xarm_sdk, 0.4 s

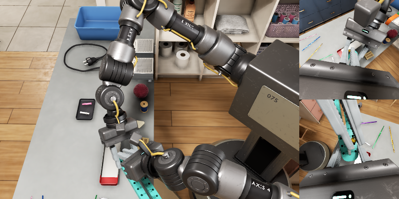R 558 -268 898, 25 59 -77, 96 -24 13, 50. L 569 -261 963, 10 -77 -63, -99 0 -16, 7. Camera 762 38 1675, -43 -44 -79, -72 70 0
right.set_servo_cartesian([558.3, -267.7, 897.9, 170.2, -38.6, 82.4])
right.set_gripper_position(383)
left.set_servo_cartesian([569.1, -261.4, 962.9, -165.5, -49.7, -101.1])
left.set_gripper_position(53)

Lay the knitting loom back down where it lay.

right.set_servo_cartesian([558.1, -268.1, 898.6, 170.1, -38.8, 82.4])
right.set_gripper_position(307)
left.set_servo_cartesian([566.6, -248.1, 976.6, -165.6, -49.8, -101.1])
left.set_gripper_position(0)
